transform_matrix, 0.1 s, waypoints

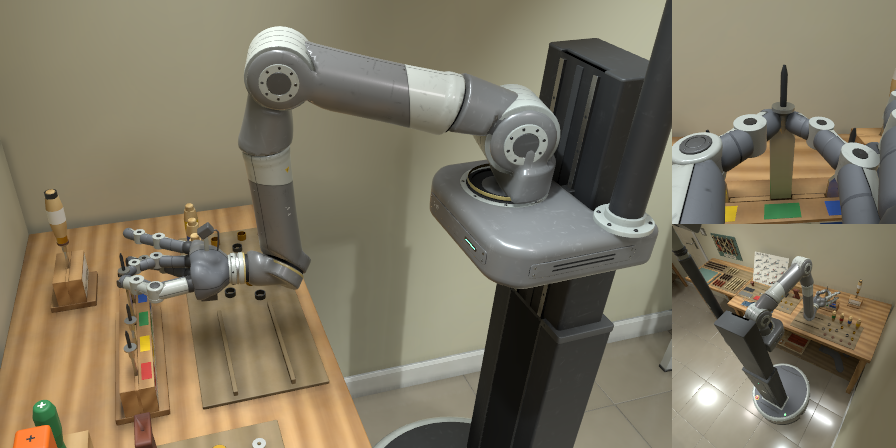R 697 -161 1026, 99 -10 4, -10 -99 -2, 2, tips 0 -15 175, 30 102 174, 0 10 178, -30 95 176. Base. Camera 631 819 1721, -26 -80 -54, -95 31 1
matrix: -0.046 -0.104 0.994 0.697 -0.017 -0.994 -0.105 -0.161 0.999 -0.022 0.044 1.026; gripper: 0.002; thumb: 0.000 -0.015 0.175; index: 0.030 0.102 0.174; middle: 0.000 0.010 0.178; ring: -0.030 0.095 0.176
base: 0.000 0.000 0.000

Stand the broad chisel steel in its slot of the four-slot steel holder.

matrix: -0.046 -0.104 0.994 0.696 -0.017 -0.994 -0.105 -0.162 0.999 -0.022 0.043 1.023; gripper: 0.000; thumb: 0.000 0.020 0.154; index: 0.030 0.108 0.170; middle: 0.000 -0.042 0.138
base: 0.000 0.000 0.001
